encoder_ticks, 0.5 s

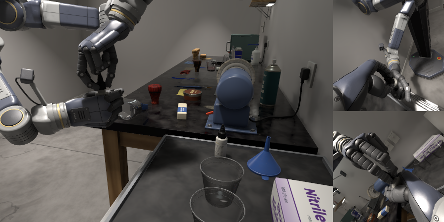R joints -85 71 126 96 47 -72 -37, 475 128 179, 23 97 8, 97 -23 7, 0, tips 21 55 116, 20 40 74, 5 36 71, -10 33 67, -19 27 79. L joints 26 88 -76 71 118 -98 -80, 462 68 218, 3 1 -100, 65 76 3, 15, tips 15 -32 124, 24 -63 125, 6 -63 125, -10 -40 58, -21 -41 53. Torso joints 649. Camera 754 -383 342, -27 90 -35, 96 29 0
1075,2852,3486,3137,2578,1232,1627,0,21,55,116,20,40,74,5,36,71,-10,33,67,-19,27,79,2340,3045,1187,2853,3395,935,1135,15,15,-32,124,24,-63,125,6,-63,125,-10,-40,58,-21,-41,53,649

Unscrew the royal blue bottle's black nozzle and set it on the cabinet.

1075,2855,3485,3140,2577,1231,1630,0,21,60,113,20,38,70,6,36,67,-11,35,64,-17,27,79,2407,3055,1192,2938,3388,1036,1307,0,17,-51,118,23,-54,122,6,-54,121,-11,-41,57,-22,-42,51,646
